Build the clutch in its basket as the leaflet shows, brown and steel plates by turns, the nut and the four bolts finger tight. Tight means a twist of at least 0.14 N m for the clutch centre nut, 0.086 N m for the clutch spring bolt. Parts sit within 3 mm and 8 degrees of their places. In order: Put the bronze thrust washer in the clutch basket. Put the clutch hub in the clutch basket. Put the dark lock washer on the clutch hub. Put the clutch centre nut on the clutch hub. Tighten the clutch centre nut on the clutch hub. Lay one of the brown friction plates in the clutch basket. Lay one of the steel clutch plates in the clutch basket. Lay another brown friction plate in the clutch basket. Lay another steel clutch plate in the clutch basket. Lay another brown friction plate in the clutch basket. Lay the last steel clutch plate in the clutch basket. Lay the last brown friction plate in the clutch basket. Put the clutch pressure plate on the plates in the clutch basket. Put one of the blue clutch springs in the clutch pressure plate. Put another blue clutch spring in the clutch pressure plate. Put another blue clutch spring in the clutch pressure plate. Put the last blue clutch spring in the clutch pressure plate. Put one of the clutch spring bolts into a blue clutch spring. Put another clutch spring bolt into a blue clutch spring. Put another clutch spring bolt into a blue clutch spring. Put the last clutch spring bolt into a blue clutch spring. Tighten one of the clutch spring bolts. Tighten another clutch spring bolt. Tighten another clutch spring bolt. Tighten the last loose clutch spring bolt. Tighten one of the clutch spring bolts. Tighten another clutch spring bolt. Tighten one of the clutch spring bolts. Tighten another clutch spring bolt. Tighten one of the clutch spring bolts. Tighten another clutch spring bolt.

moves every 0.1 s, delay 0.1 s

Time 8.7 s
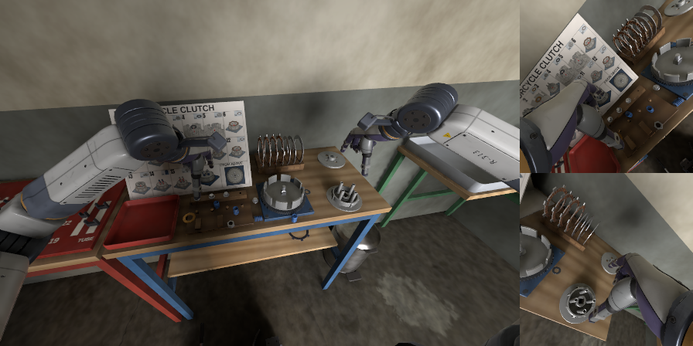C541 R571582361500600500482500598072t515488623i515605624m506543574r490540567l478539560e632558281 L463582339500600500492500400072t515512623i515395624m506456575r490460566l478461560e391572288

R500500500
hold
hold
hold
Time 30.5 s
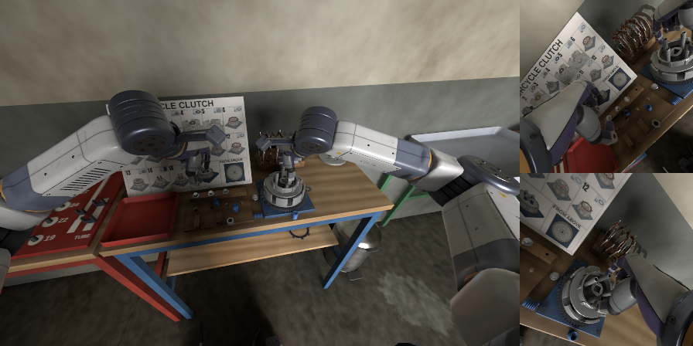C541 R519592356502600501481499598040t515509624i515582625m506545563r490542556l478542551e603564314 L463579338501600500492500400025t516481607i516426608m506457574r490459566l478461560e389565287

R500505500
R500505500
R500505500
R500505500
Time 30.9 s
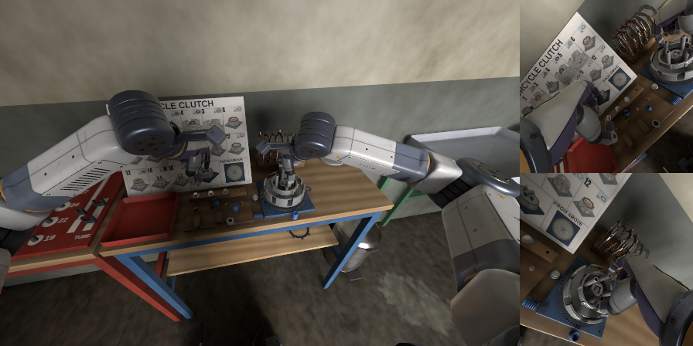C541 R519594356502600501481499598040t515509624i515582625m506545563r490542556l478542551e603565314 L463579338501600500492500400025t516481607i516426608m506457574r490459566l478461560e389565287

R500504500
R500504500
R500505500
R500505500t500519499i502482498r500501500
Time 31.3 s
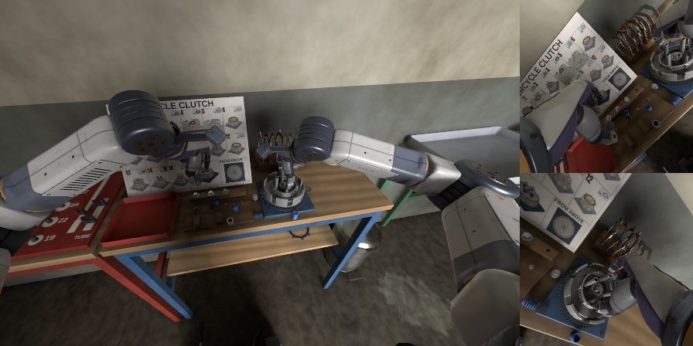C541 R519597356502600501481499598040t515508624i515582625m506545563r490542556l478542551e603566313 L463579338501600500492500400025t516481607i516426608m506457574r490459566l478461560e389565287

R500504500
hold
hold
hold
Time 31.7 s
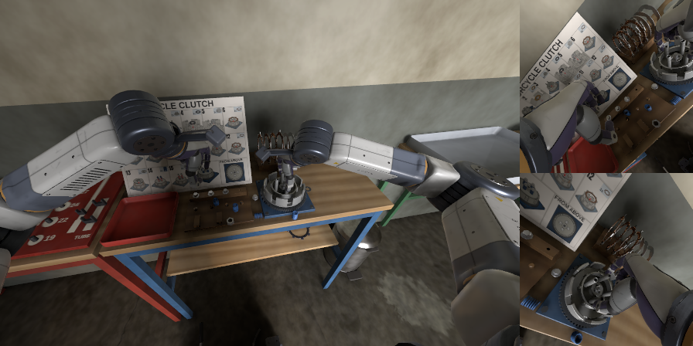C541 R519598356502600501481499598040t514508625i516582626m506545563r490543556l478542551e603567313 L463579338501600500492500400025t516481607i516426608m506457574r490459566l478461560e389565288

R500501500t500510499i500491499
Rt501500500i500499500
Rt500498500i500502500
Rt500496500i500504500
R500500500t500495500i500508500m500499503r500499502l500499501
Rm500499506r500500504l501498505
Rt501499500i500504500r500499504l500499504
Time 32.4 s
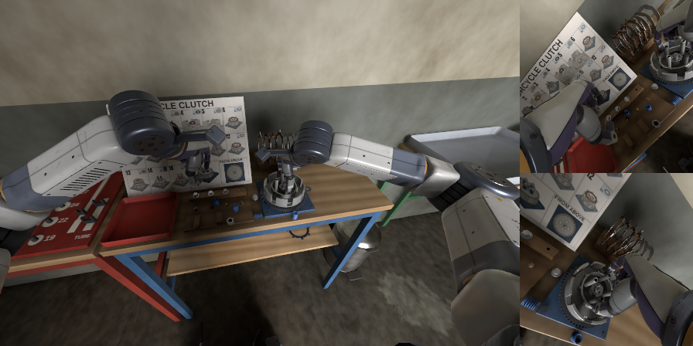C541 R519598356502600501481499598048t515503624i516588626m506544564r490542557l478541551e603567313 L463579338501600500492500400025t516481607i516426608m506457574r490459566l478461560e389565288

Rt500501500m500500506r500497504l501498504
Rm500500506r500498504l500499504
Rt500501500m500500505r500499504l501499504
R500499500r500500504l500501503
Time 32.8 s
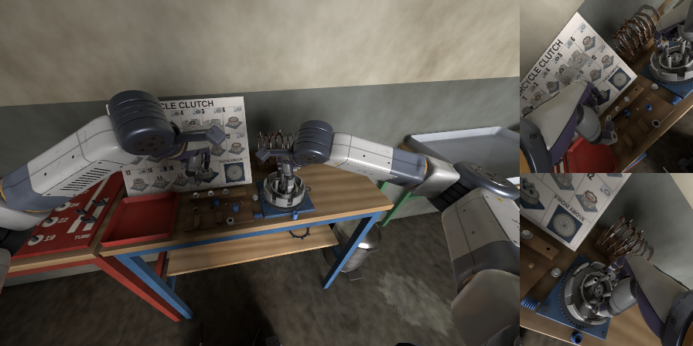C541 R519598356502600501481499598049t515503624i516591626m506543572r490540563l478539557e603567313 L463579338501600500492500400025t516481607i516426608m506457574r490459566l478461560e389565288

R500498500r500500502l501500502
R500495500m500500501r500500502
R500492500
R500490500
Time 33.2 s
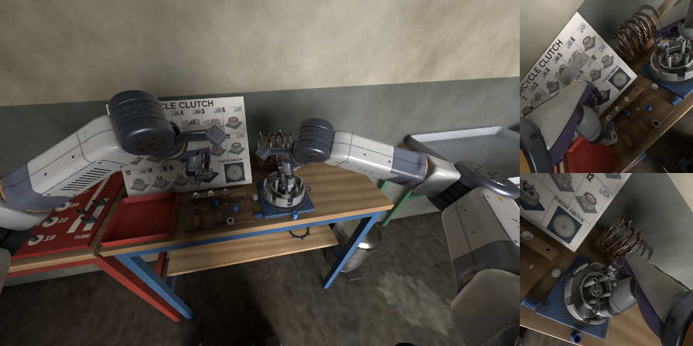C541 R519597356502600501481499598049t515503624i516591626m506543574r490540566l479539559e603567313 L463579338501600500492500400025t516481607i516426608m506457574r490459566l478461560e389565288

R500488500
R500490500
hold
hold
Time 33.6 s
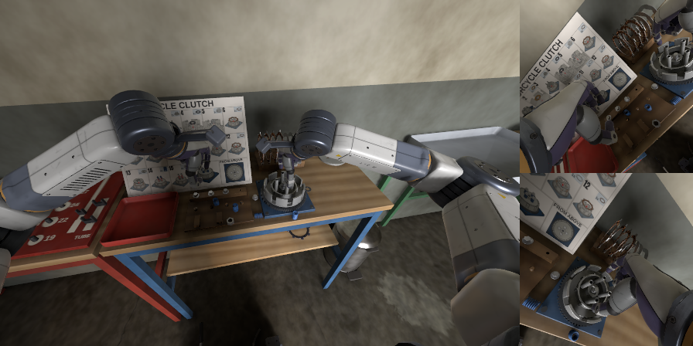C541 R519593356502600501481499598049t515503624i516591626m506543574r490540566l479539560e603565314 L463579338501600500492500400025t516481607i516426608m506457574r490459566l478461560e389565288

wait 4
Rt500496500i499504500
Rt500491500i499510500
Rt500487499i500513498
Rt500488498i500510498
hold
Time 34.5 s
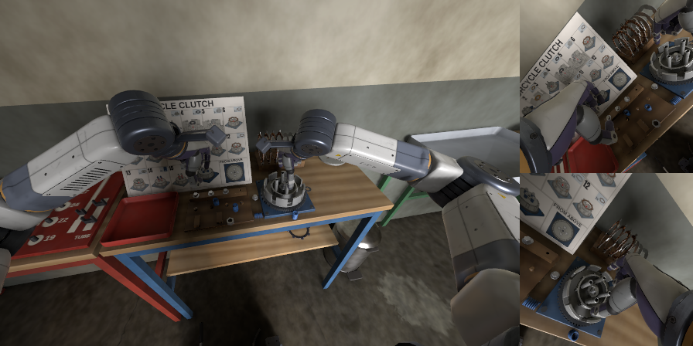C541 R519593356502600501481499598065t515493624i515602625m506543574r490540566l479539560e603565314 L463579338501600500492500400025t516481607i516426608m506457574r490459566l478461560e389565288

hold
hold
hold
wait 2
R519500506t500509502i500496502
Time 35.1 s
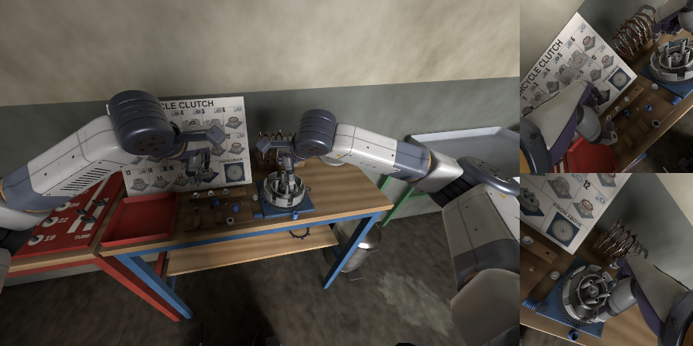C541 R519593356502600501481499598071t515488623i515605624m506543574r490540566l479539560e603565314 L463579338501600500492500400025t516481607i516426608m506457574r490459566l478461560e389565288

R538501513499500500500t500517500i500488501
R548507515499500501500t500517497i500489501
R546517514t500513493i500487495
R535532511500500501500t501512486i500487488
